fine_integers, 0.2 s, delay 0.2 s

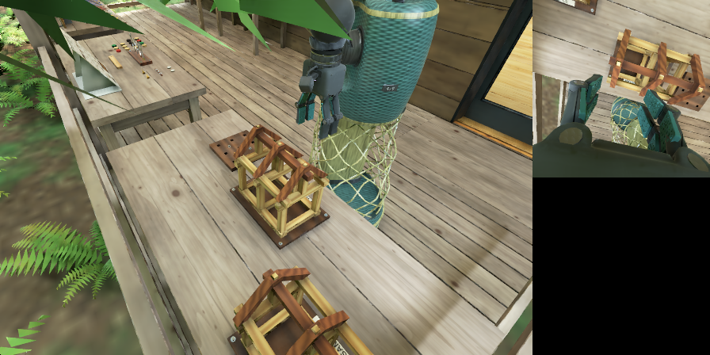R 659 -382 362, 2 0 -100, -82 -57 -1, 70. Base. Camera 1249 -518 743, -72 1 -69, 2 100 0
65860,-38197,36210,-27740,14598,-266,6972,0,0,0

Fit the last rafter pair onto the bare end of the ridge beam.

65393,-37923,36376,-27758,14604,-187,6972,7,0,1
